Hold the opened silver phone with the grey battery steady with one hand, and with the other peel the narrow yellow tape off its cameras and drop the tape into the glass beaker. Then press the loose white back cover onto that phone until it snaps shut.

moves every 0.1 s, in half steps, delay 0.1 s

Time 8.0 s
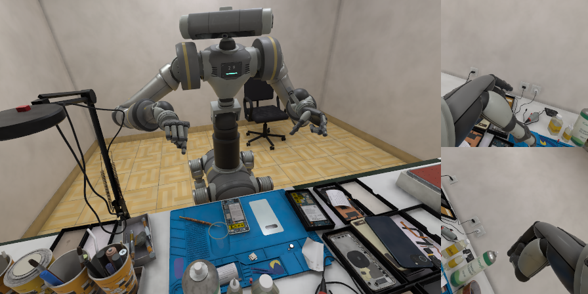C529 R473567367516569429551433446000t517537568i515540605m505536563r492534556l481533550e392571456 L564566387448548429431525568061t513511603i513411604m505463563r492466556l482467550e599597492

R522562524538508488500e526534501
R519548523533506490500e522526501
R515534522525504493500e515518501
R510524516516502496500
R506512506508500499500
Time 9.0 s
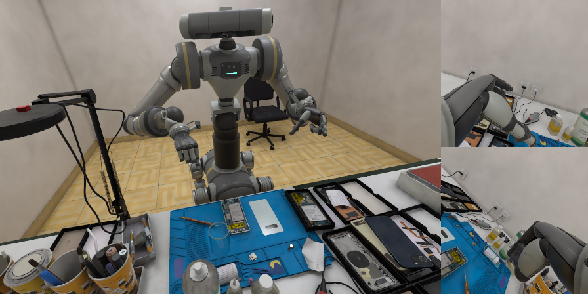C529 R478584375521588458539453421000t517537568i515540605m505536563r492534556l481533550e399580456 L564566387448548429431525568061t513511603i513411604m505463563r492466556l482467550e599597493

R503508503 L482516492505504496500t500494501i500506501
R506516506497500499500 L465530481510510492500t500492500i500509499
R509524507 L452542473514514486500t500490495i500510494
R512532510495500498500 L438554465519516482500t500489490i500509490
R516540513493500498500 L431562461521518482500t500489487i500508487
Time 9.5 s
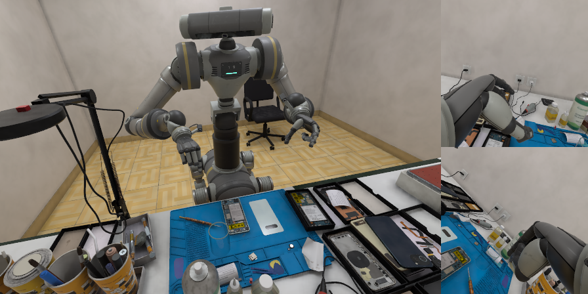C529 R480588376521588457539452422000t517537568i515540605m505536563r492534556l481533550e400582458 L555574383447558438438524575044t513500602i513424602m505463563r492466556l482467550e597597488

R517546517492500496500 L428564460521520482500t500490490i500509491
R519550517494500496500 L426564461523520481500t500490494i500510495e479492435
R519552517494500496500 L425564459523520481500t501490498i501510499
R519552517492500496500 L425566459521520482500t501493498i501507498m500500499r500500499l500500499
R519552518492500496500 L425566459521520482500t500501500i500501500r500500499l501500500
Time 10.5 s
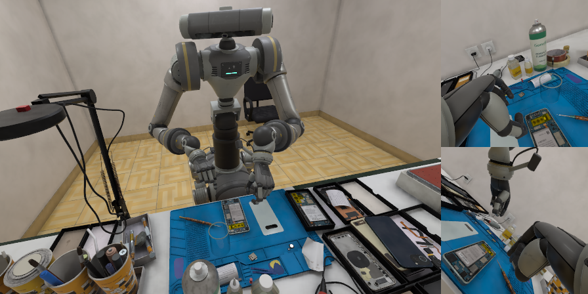C529 R490613384526580446536440428000t517537568i515540605m505536563r492534556l481533550e415598481 L516610363460591487476504597018t514482591i514440591m505463562r492466556l482467550e577593454

R506518506 L460536478511512490500t500499500i500501500m500501500r500500499l501500500
R503512503 L476522486506506494500t500504501i499494502m500500501r500500501l500500501
L489508493503502497500
R503502501 L497502499
hold
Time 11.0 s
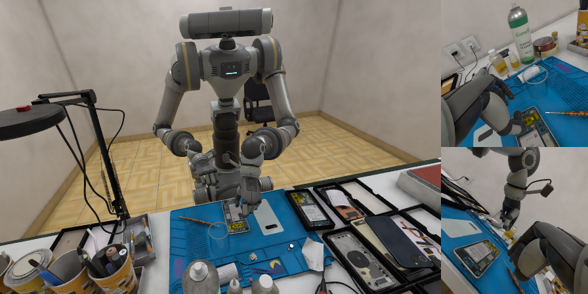C529 R491617385527579445535439429000t517537568i515540605m505536563r492534556l481533550e419600485 L508617359466594497483498599014t514479590i514442591m505463562r492466555l482467550e568589445

R500500500
hold
hold
R507506495 L496506499
R517512489 L494516500
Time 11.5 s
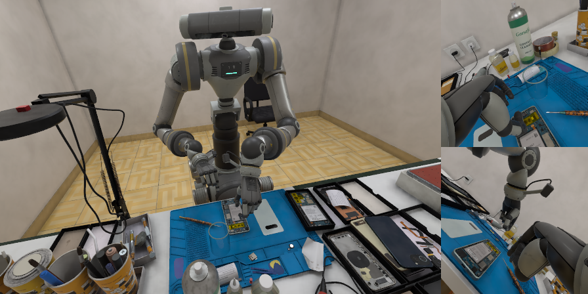C529 R491617385527579445535439429000t517537568i515540605m505536563r492534556l481533550e419600485 L508617359466594496483498599016t514481590i514441591m505463562r492466556l482467550e568589445

R535526479 L487530500
R547536472 L483540500
R554546467 L481548501
R551548471499498498500 L483546500501498502500
R532540482 L489536498
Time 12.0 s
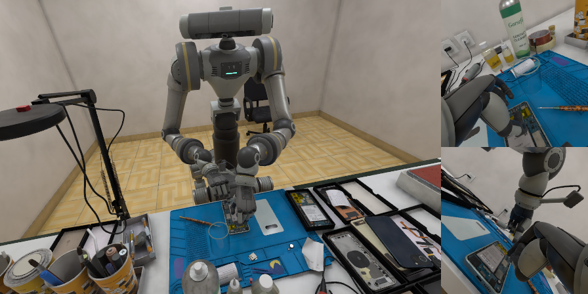C529 R502626379527579445535439429000t517537568i515540605m505536563r492534556l481533550e430605481 L504627359466594497483497599016t514481590i514441591m505463562r492466556l482467550e564591446

R511530494 L493524498
R500520500 L496516499
R498512501 L498510501
hold
hold
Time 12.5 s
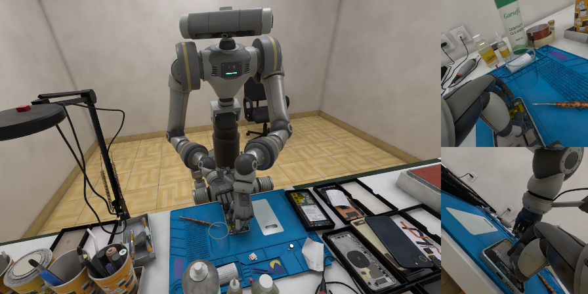C529 R505632377528579445535438430000t517537568i515540605m505536563r492534556l481533550e436607480 L503632359465594497482497598016t514481590i514441591m505463562r492466556l482467550e561592447

hold
hold
R500502500
R500506500
R500512500i500499500
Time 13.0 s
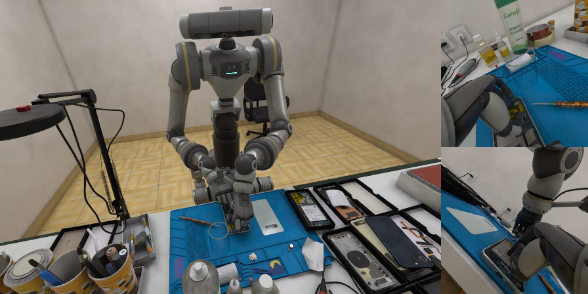C529 R505632377528579445535438430000t517537568i515541605m505536563r492534556l481533550e436607480 L503632359465594497482497598016t514481590i514441591m505463562r492466556l482467550e561592447

R500514500
R500516500
R499518498i500497499
R499520498
hold
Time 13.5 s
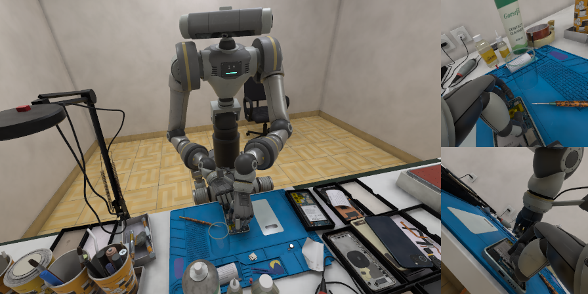C529 R505633377529578444535437430000t517537568i514542605m505536563r492534556l481533550e437607480 L503632359465594497482497598016t514481590i514441591m505463562r492466556l482467550e561592447

R499522498i500496499
Ri501495498
hold
hold
Ri500496499 L499506498
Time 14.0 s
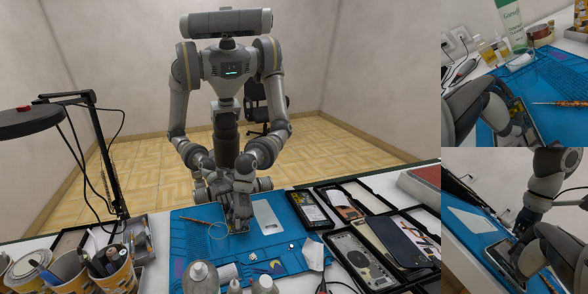C529 R505633377529577444535437431000t517537568i514542605m505536563r492534556l481533550e437607480 L503632359465594497482497598016t514481590i514441591m505463562r492466556l482467550e561592447

L499510498
L501514497
Ri501494498 L501512496
L499512496
Ri501493497 L499510498
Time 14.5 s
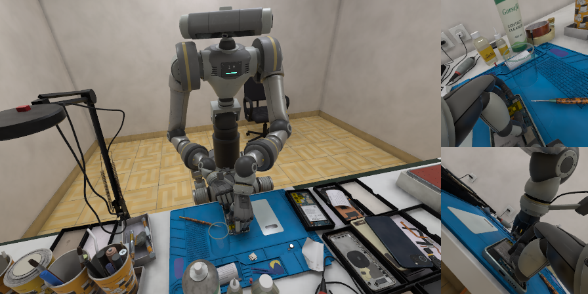C529 R505633377529577444535437431000t517537568i514542605m505536563r492534556l481533550e437607480 L503635359465594497482497598016t514481590i514441591m505463562r492466556l482467550e561592448

L502508499
Ri501492497 L502508499
Ri502489496
Ri502488495
Ri502490496 Li499499501
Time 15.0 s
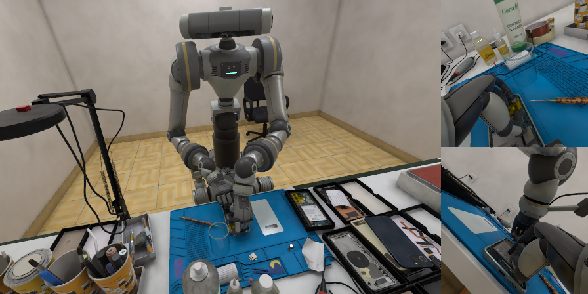C529 R505633377529577444535437431000t517537568i514543605m505536563r492534556l481533550e437607480 L503635359465594496483498598016t514481590i514441591m505463562r492466556l482467550e560592448

hold
Ri501492497 Lt500499500i499500501
Ri501492497 Lt500495500i500504501
Lt501495500
Ri501491497
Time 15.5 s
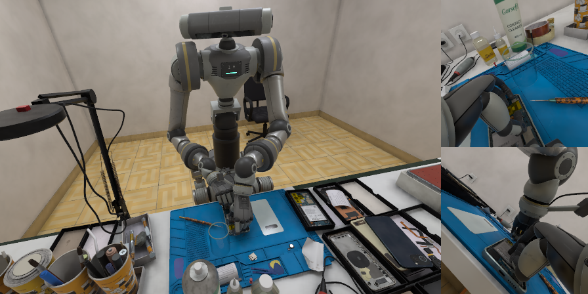C529 R505633377529577444535437431000t517537568i514543605m505536563r492534556l481533550e437607480 L503635359465594496483498598013t514479590i514442591m505463562r492466556l482467550e560592448

Ri502490496 Li500504500
Ri502489496 Lt500499500
R499522498i502488495 L499508498t500499500i500503501
R500524500 L499510498t500501500i500500501
Ri502488495 Lt500499499i500502499m500500499r500500499l500500499
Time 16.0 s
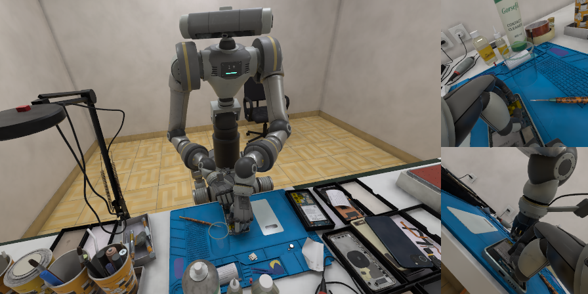C529 R505633377529577444535437431000t517537568i514542605m505536563r492534556l481533550e437607480 L503635359465594496482498598007t515475590i515447591m505463562r492466556l482467550e560592448

Ri502488495 L500512500t500496499i501504499m500500497r500500497l501500498
Lt500496499
Ri502487495 Lm500500497l501500498
L500512500t500496499i500504499m500500497r500500498l501500498
Ri501486494 Lr500500498
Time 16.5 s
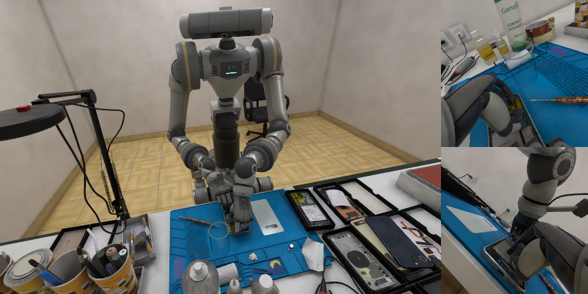C529 R505633377529577443535436431000t517537568i516542605m505536563r492534556l481533550e437607480 L503636359465594496482498598006t515475590i515448590m505463559r492466553l483467548e560592448

Lm500500497r500500498l500500498
hold
Lm500500498r500500498l500500498
Lm500500498r500500498
Ri503487494
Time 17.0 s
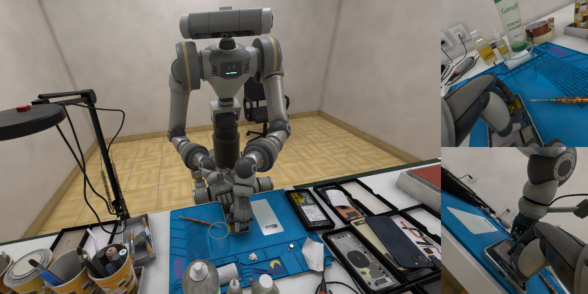C529 R505632377529577444535436431000t517537568i514541605m505536563r492534556l481533550e438607480 L503636359465594496483498598006t515475590i515448590m505463555r492466550l482467545e560592448

Lm500499498r500499498l500499498
hold
hold
Ri503486494 L502510499
L502506499r499499499l500499500
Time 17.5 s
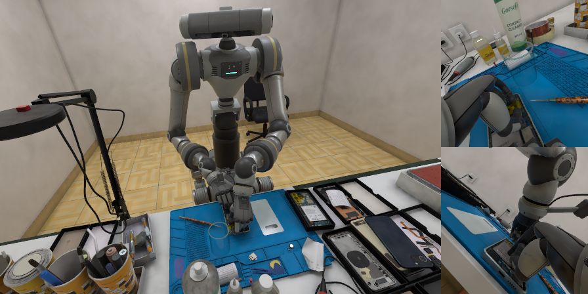C529 R505632377529577444535436431000t517537568i514541605m505536563r492534556l481533550e438607480 L503636359465594496483498598007t515475590i515448590m505462553r492465548l482466543e560592448

L502504499
L502500499
L502498499r500499499
L502496499
L502494499
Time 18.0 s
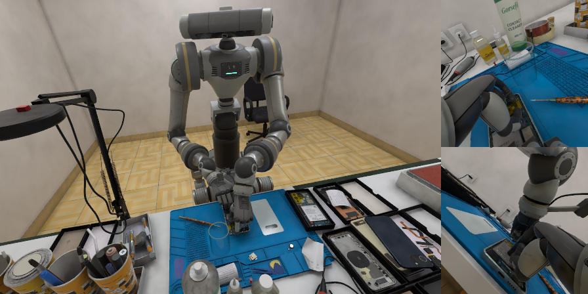C529 R505632377529577444535436431000t517537568i514540604m505536563r492534556l481533550e438607480 L503635359466594497483497598006t515474590i515448591m505462553r491464547l482465543e560593448

Ri503488495 L504492499t500495498i501505498
L504492499t500496498
L504488499i501504498
Ri502489495 L504484499t500498499i500503499m500500501r500500501
L504480499t500499499m500501502r500501502l500501501
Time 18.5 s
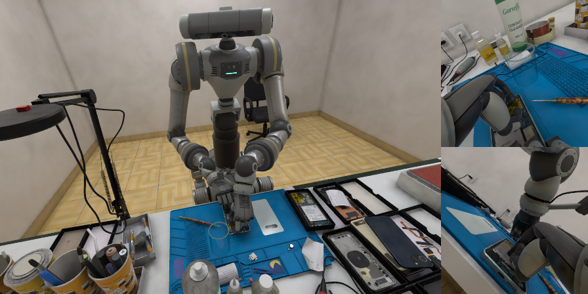C529 R505632377529577444535436431000t517537568i514539604m505536563r492534556l481533550e437607480 L503634359466594497482497598006t515473591i515448592m505462553r492464547l482465543e561593448

L506478498i500502499m500501503r500501503l500501502
L504476499t500500498m500501504r500501503l501501503
R499526503i501489495 L504484501t500501500i500498501m500500508r500501507l501501506
L504486499m500501506r500501506
Lm500500502
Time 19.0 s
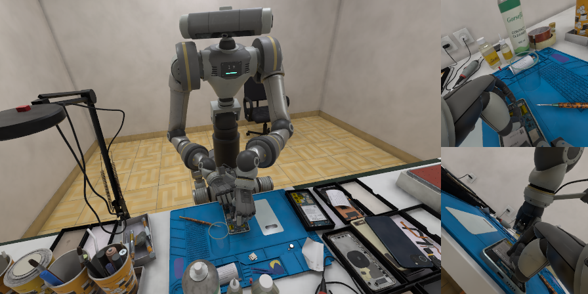C529 R505632377529577444535436431000t517537568i516539604m505536563r492534556l481533550e438607480 L504629359465594496482497598004t515473590i515449591m505464559r492466553l482467548e563592448

Ri501490495 Lm500500502
hold
Ri501490495 L501502497
L501500497
Ri502488494
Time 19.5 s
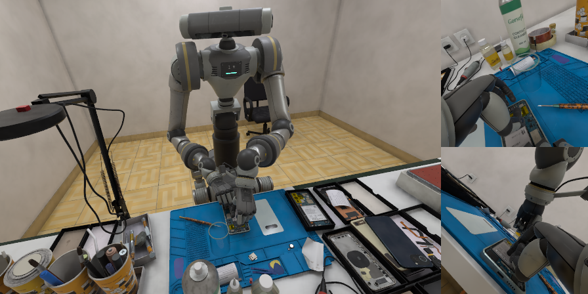C529 R505632377529577444534436431000t517537568i516540605m505536563r492534556l481533550e437607480 L505628359466594496482497598005t515474590i515448592m505464563r492466555l482467550e563592447

hold
Ri501490496
hold
Ri502490496
Ri501489495
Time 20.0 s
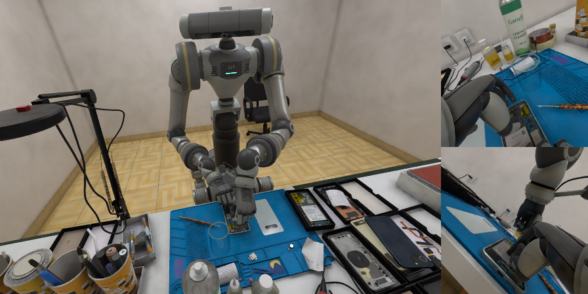C529 R505632377529577444535436431000t517537568i517541605m505536563r492534556l481533550e437607480 L505628359466594496482497598005t515474590i515448592m505464563r492466555l482467550e563592447

L501502497
Ri500489495 L501504496
hold
hold
hold
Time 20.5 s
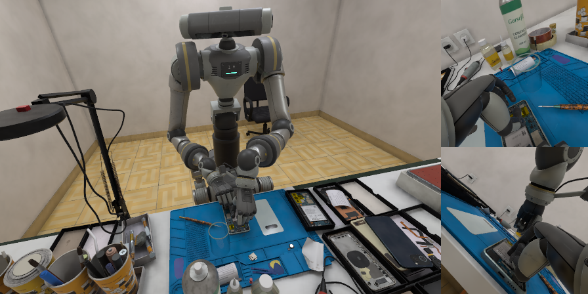C529 R505632377529577444535436431000t517537568i514540605m505536563r492534556l481533550e438607480 L505628359466594496482497598005t515474590i515448592m505464563r492466555l482467550e563592447

L499508498t500501500i500498500
L497514497t499505500i499494500
L492522496t499507500i499493499
L490526495
L492528496t500503500
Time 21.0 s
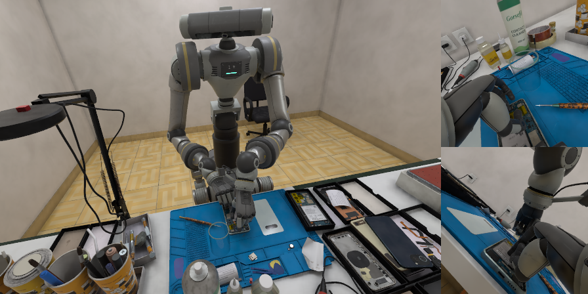C529 R505632377529577444535436431000t517537568i514540605m505536563r492534556l481533550e437607480 L504630358465594496482497598011t514478590i515443592m505464563r492466555l482467550e562592447

L497524497i500499500
L499522498
L499516498
L501512497
L502512499
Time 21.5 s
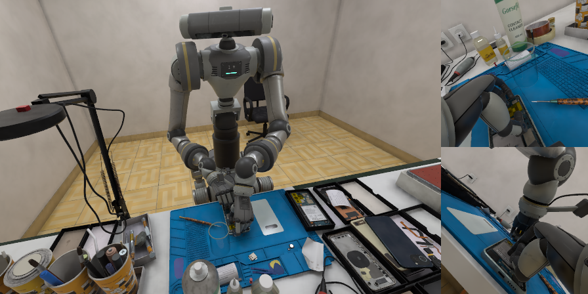C529 R505632377529577444535436431000t517537568i514540605m505536563r492534556l481533550e437607480 L503635358465594496483498598015t514481590i514441591m505464563r492466555l482467550e560592448

Li499499502
L500510500502500499500
Ri503488495
hold
Lt500498500i500500502
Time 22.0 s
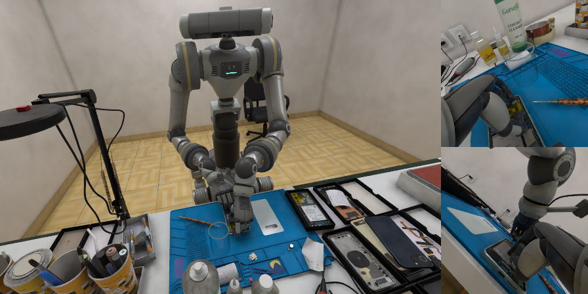C529 R505632377529577444535436431000t517537568i514541605m505536563r492534556l481533550e438607480 L503635358466594496483498598015t514480590i514442590m505464563r492466555l482467550e560592448

Lt500495500i500504501
hold
Lt500496500i500504501
Lt500501500i500504501
Lt500502500i501504501
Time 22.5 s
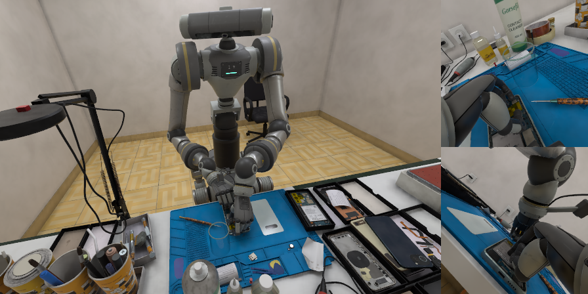C529 R505632377529577444535437431000t517537568i514540605m505536563r492534556l481533550e438607480 L503635358466594496483498598010t514477591i515445591m505464563r492466555l482467550e560593448

L502510499502500499500i501504501
Li500504501
L500512500i500504501
Li500504500
Ri502489496 Li500504501
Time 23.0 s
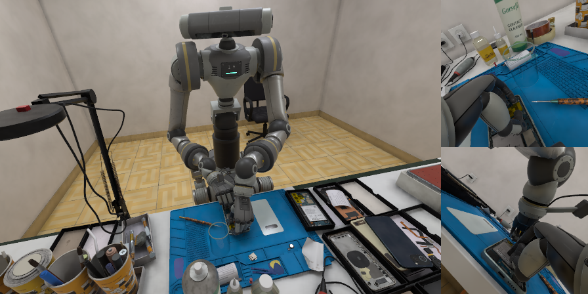C529 R505632377529577444535437431000t517537568i514540604m505536563r492534556l481533550e438607480 L503635358466594496483498598009t515479590i515451591m505464563r492466555l482467550e560592448

Li500504501
Ri502490496 Lt500498500i500501500m500500499
Ri502489495 Lt500495499i501503498m500500498r500500498l500500498
Lm500500497
Ri501490496 Lt500495499i501505498r500500497
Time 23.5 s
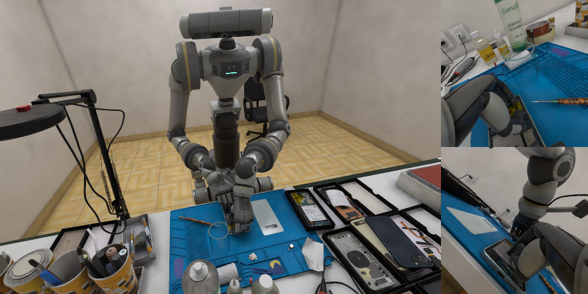C529 R505632377529577444535437431000t517537568i515540605m505536563r492534556l481533550e437607480 L503635358466594496483498598007t515478590i516451591m506464561r492466555l482467549e560592448

Lm500500497l501500498
L499510498m500500497r500500498
hold
Lm500500497r500500498l500500498
hold
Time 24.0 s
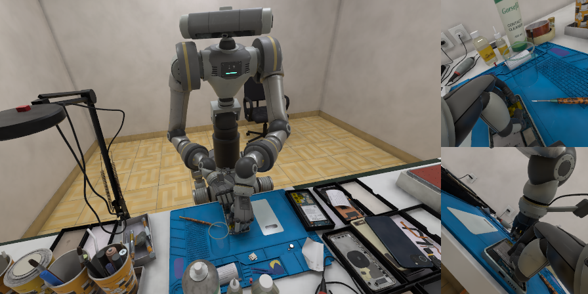C529 R505632377529577444535437431000t517537568i514540605m505536563r492534556l481533550e437607480 L503635358466594496483498598007t515476591i516451592m506464557r492466552l483467547e560592448

hold
L501508497m500500498r500500498l500500498
L501506497
L499504498
L499500498m500499499r500499498l500499499
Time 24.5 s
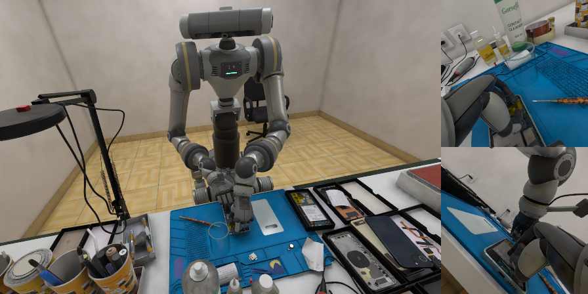C529 R505632377529577444535437431000t517537568i514540605m505536563r492534556l481533550e437607480 L503635358466594496483497598007t515476591i516451592m506464554r492466549l482467544e560592448

Ri502491496 L501498497
L501496497t500498498m500499499
R498526501i501492496 L502494499t499500498i500504498m500500501r499499500
Ri500491496 L504492499m500500502r500499501l500500501
L504492499t500499498r500500502l500500502
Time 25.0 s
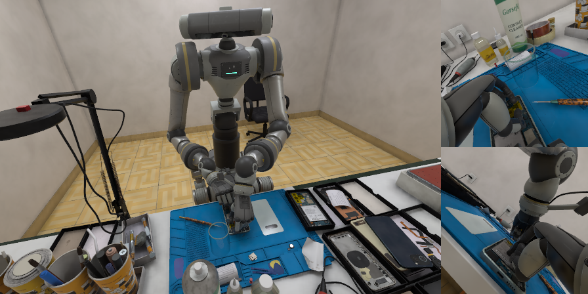C529 R505632377529577444535436431000t517537568i516539604m505536563r492534556l481533550e437607480 L503634358466594497483497598007t515476591i516452592m506462553r492465547l482466543e560592448

L504488499t500498498m500500502
L504484501i501504498m500500501
L504480501t500497497i501505497
L503480501i501504498m500500499r500499499l500500499
L506488500t500496499i500504499
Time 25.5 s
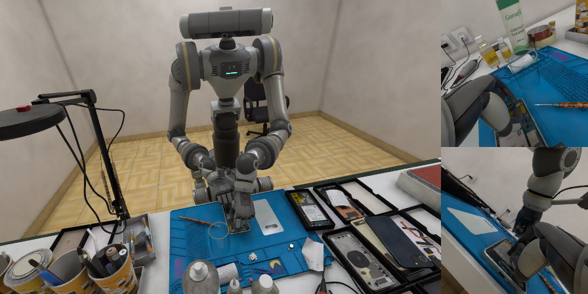C529 R505632377529577444535436431000t517537568i514541605m505536563r492534556l481533550e437607480 L504631358466594496483498598003t515475589i516455590m506463556r492465549l482466545e561592448

L506488498t500500502i500499502m500501507r500501506l501501505
Lt500497502i500502502
R497528499 L499500498t500496501
Lt500494500
Lt500494500
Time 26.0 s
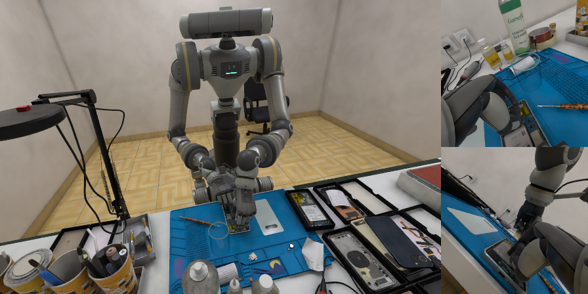C529 R505632377530577444535436431000t517537568i514541605m505536563r492534556l481533550e438607480 L505628359466594496483497598000t515470591i516457592m506464562r492466555l483467550e562592447

L501500497t500495500
L499496498t500495500
Ri502489495 L499496498t500499499i500502499
Lt501498498i501504498m500500498r500500498l500500499
L501502497m500500497l500500498
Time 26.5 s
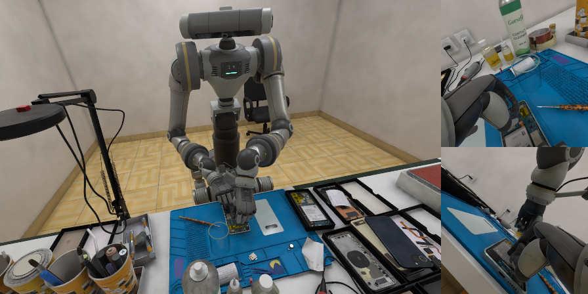C529 R505632377529577443535436431000t517537568i515541605m505536563r492534556l481533550e438607480 L505627359466594496483497598000t514466591i516457592m506464562r492466555l483467550e562592447

Ri502488495 Lr500500497
Ri501489495 Lt500497499m500500498
L499504498501500496500t500499499i500500498l500500499
Ri502488495 L497508497501500491500t500505500i499493499m500500501r500500501l500500501
L495514498500500483500t500512500i498485500m500500503r500500502
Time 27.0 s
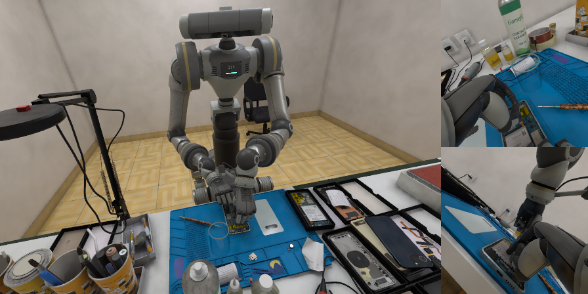C529 R504632377529577443534436431000t517537568i518541605m505536563r492534556l481533550e437607480 L505627359468595497483498598000t515467590i517457591m506464559r492466552l482467548e562592447

R503526503i499487494 L493518498501500474500t500513501i498484500
Ri501488495 L489520498500500470500t499510501r500500502l500500501e477484478
L488522496500500472500t499505500i499495500l500500501e484478474
L495522498501500480500e492480477
L499520496e498488488
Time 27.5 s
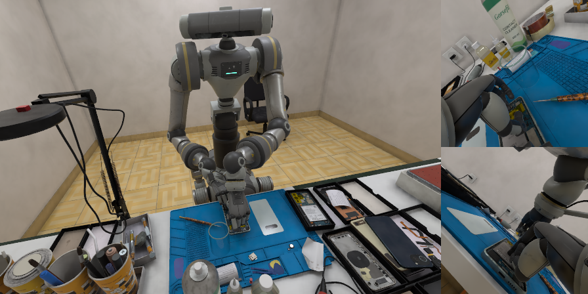C529 R505632377529577444535436431000t517537568i514540605m505536563r492534556l481533550e438607480 L503632359490599497482502598015t514480591i514441591m506464562r492466555l482467550e558589443

L499518498e504492492
Ri502490496 L500516500e504494494
L499512498e503496497
L499510498
hold
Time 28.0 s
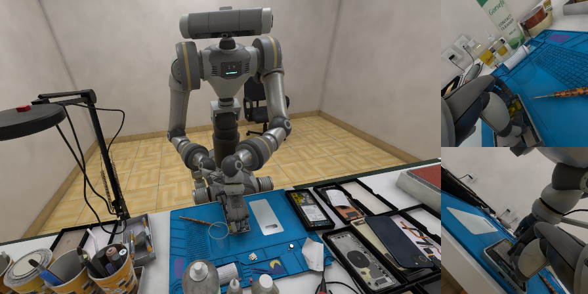C529 R505632377529577444535437431000t517537568i515540605m505536563r492534556l481533550e438607480 L503635358492600497483502598016t513481590i514441591m506464562r492466555l482467550e558586440

Lt501500500
hold
Ri501490496
Lt501500501
Lt500497501i500503501
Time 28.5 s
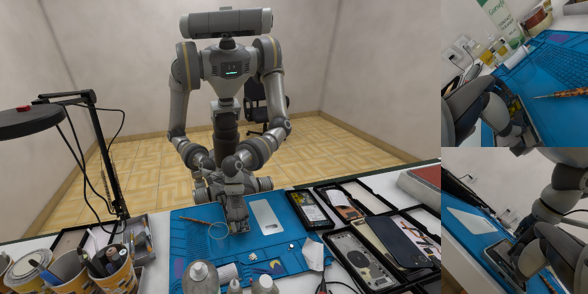C529 R505632377529577444535437431000t517537568i514540605m505536563r492534556l481533550e438607480 L503635358492600497483502598015t514481590i514441591m506464562r492466555l482467550e558586440

Ri501491496 L502510499t501495501i501504501
Ri501491496
Ri501490496 Li501505500
Li500505500
Ri497492496 Lt500498500i500505500
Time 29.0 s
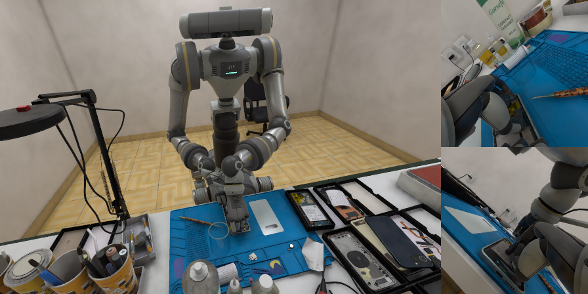C529 R505632377529577444534436431000t517537568i517540605m505536563r492534556l481533550e437607480 L503635359491600497483502598009t514476590i515446591m506464562r492466555l482467550e558586440

Ri501492496 L501510497t500498500i500505500
Lt500497500i500499500
Lt500501500i500501500
Ri501491496 L500512500t500498499i500503498m500500499r500500499l500500499
Ri500492497 Lt500498499m500500497r500500497l500500498
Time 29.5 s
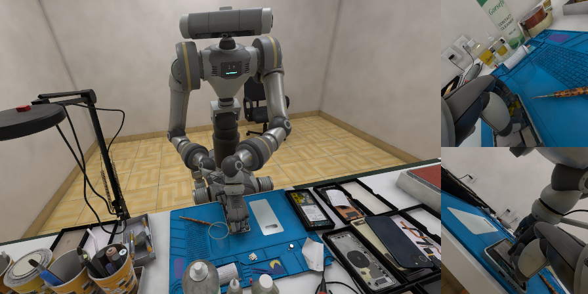C529 R505632377529577444535437431000t517537568i514542605m505536563r492534556l481533550e438607480 L503636358491600497483502598006t515475590i515449591m506464562r492466555l482467550e558586440

Ri502489495 Lt500497500
Ri502488495 Lm500500497l501500498
Lm500500497r500500498l501500498
hold
Ri503488495
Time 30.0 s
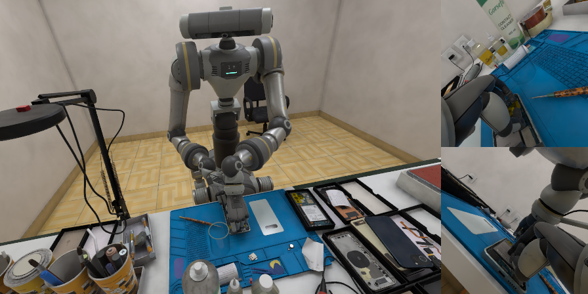C529 R505632377529577444535436431000t517537568i514542605m505536563r492534556l481533550e438607480 L503636358491600497483502598006t515475590i515449591m506464558r492466552l483467547e558586440

Ri503487495
Lm500499499r499499499l500499499
hold
hold
hold
